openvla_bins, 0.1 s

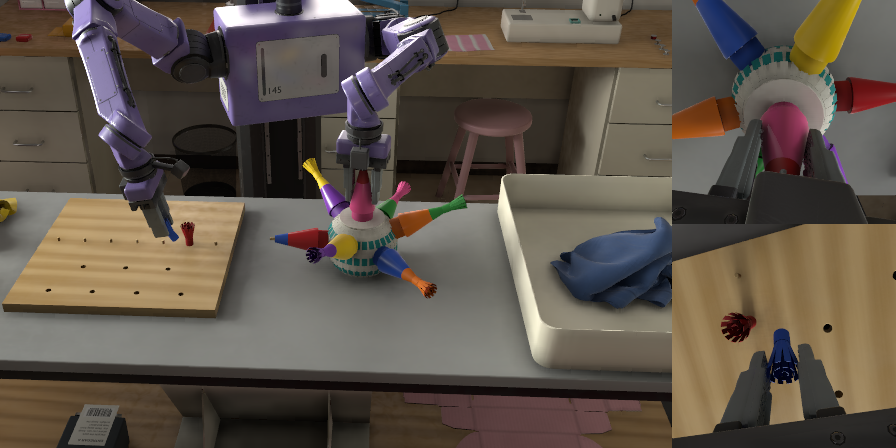R -344 3 1586, 20 79 58, -7 60 -79, 27. L 51 -57 1543, 0 85 53, -97 -13 19, 40. Base. Camera 940, 0 -85 -53

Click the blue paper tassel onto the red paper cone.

137 130 126 131 136 116 63 128 128 128 128 128 128 94 128 128 128
